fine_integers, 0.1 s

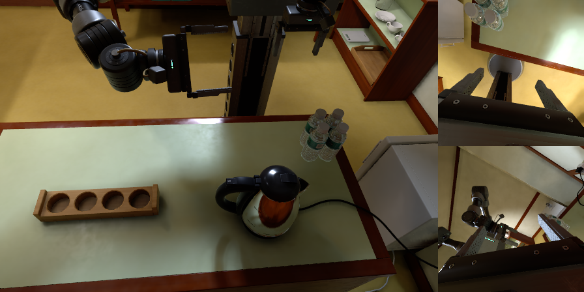R 506 -245 1202, -3 100 5, 63 5 -77, 110. L 317 -8 1091, 0 0 -100, 0 -100 0, 110. Camera 998 -328 1568, -59 11 -80, 10 99 5
50611,-24489,120217,-14483,-5408,-5249,11000,31725,-798,109144,-31408,-5,7,11000

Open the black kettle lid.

52384,-20014,118272,-15499,-6848,-5083,11000,31668,-793,109154,-31410,29,12,11000
